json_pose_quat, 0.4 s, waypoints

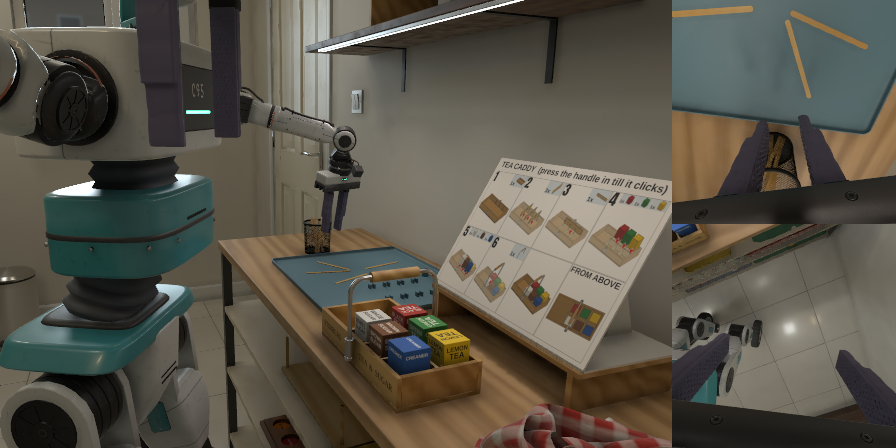R 288 -359 417, 0 0 -100, 0 -100 0, 128. L 275 662 105, -15 15 -98, -69 -73 0, 36. Base. Camera 454 -798 432, -11 97 -21, 99 11 1
{"right": {"position": [0.288, -0.359, 0.417], "rotation": [0.000, -1.000, 0.000, 0.000], "gripper": 0.128}, "left": {"position": [0.275, 0.662, 0.105], "rotation": [0.042, -0.924, 0.367, 0.099], "gripper": 0.036}, "base": [0.000, 0.000, 0.000]}

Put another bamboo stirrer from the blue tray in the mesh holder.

{"left": {"position": [0.243, 0.637, 0.059], "rotation": [0.002, -0.956, 0.293, 0.009]}}
